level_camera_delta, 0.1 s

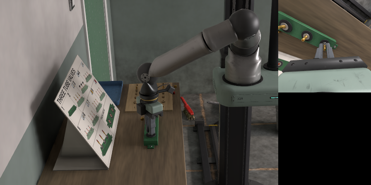R -7 845 1485, -1 100 0, 50 0 -86, 11. Base. Camera 893, -2 42 91, 100 6 0

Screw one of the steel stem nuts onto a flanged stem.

R500501500500500500515 B500500500
